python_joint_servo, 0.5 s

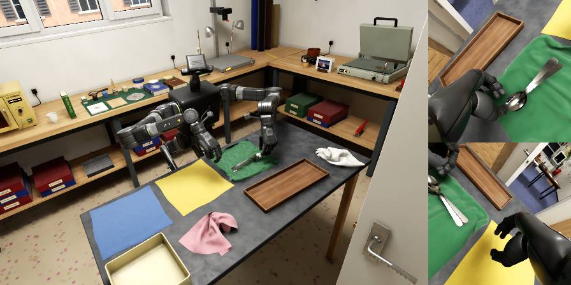R joints 112 58 -81 118 76 -81 52, 500 -208 111, 0 0 -100, 99 16 0, 30, tips 15 24 124, 24 69 125, 6 69 125, -10 40 66, -21 39 59. L joints 104 25 -81 84 84 -81 39, 568 50 64, -28 0 -96, -90 36 26, 20, tips 15 -29 125, 23 -64 126, 6 -64 126, -10 -41 66, -22 -39 59. Torso joints 178. Base. Camera 1319 -738 823, -70 46 -54, 59 80 -8
right.servo_j([1.954, 1.006, -1.421, 2.060, 1.321, -1.408, 0.912])
right.gripper.move(0.030)
right.move_thumb(0.015, 0.024, 0.124)
right.move_index(0.024, 0.069, 0.125)
right.move_middle(0.006, 0.069, 0.125)
right.move_ring(-0.010, 0.040, 0.066)
right.move_little(-0.021, 0.039, 0.059)
left.servo_j([1.820, 0.442, -1.405, 1.458, 1.460, -1.419, 0.689])
left.gripper.move(0.020)
left.move_thumb(0.015, -0.029, 0.125)
left.move_index(0.023, -0.064, 0.126)
left.move_middle(0.006, -0.064, 0.126)
left.move_ring(-0.010, -0.041, 0.066)
left.move_little(-0.022, -0.039, 0.059)
torso.move(0.178)
base.move(0.000, 0.000, 0.000)

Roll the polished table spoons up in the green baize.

right.move_ring(-0.010, 0.041, 0.065)
left.servo_j([1.875, 0.593, -1.437, 1.616, 1.336, -1.398, 0.824])
left.move_thumb(0.015, -0.030, 0.125)
left.move_little(-0.021, -0.039, 0.059)
